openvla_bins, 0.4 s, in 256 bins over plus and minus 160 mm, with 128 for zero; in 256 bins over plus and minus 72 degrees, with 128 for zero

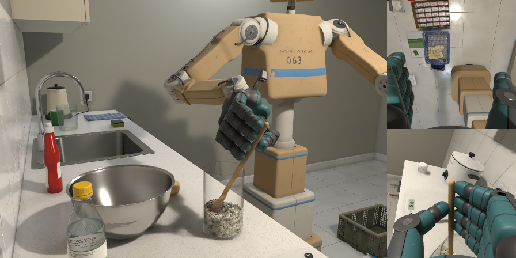R 135 24 713, 2 50 -86, -92 -32 -21, 6, tips 0 -17 179, 43 15 183, 14 15 183, -14 15 183, -43 15 183. L 912 97 1035, 0 97 22, -90 10 -41, 156, tips 0 97 180, 43 -93 183, 14 -93 183, -14 -93 183, -43 -93 183. Camera 425, 0 -98 -22

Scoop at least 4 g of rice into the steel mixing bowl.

149 118 109 138 125 143 0 128 128 128 128 128 128 128 128 128 128 128 128 128 128 128 128 128 128 128 128 128 255 128 128 128 128 128 128 128 128 128 128 128 128 128 128 128
